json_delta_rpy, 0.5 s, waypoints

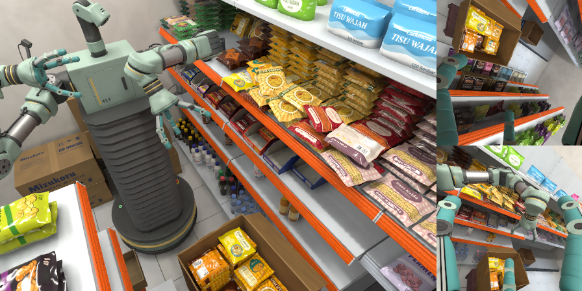R 282 -113 1365, 26 96 -7, 97 -26 3, 142, tips 0 -82 147, 71 41 147, -71 41 147. L 559 125 1186, 52 23 -82, 35 82 45, 142, tips 0 105 133, 63 -37 147, -63 -37 147. Camera 1256 -80 1764, -67 32 -67, 48 88 -7

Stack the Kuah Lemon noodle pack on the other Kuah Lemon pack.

{"right": {"position": {"x": 0.1, "y": -0.1, "z": -1.7}, "rotation": {"roll": 0.0, "pitch": -0.1, "yaw": 0.0}}, "left": {"position": {"x": 103.3, "y": 77.2, "z": -171.0}, "rotation": {"roll": -3.1, "pitch": 19.9, "yaw": 30.1}, "thumb": {"thumb_x": 0.0, "thumb_y": 0.1, "thumb_z": -0.1}, "index": {"index_x": 0.4, "index_y": -0.2, "index_z": -0.8}, "middle": {"middle_x": -0.4, "middle_y": -0.2, "middle_z": -0.8}}}
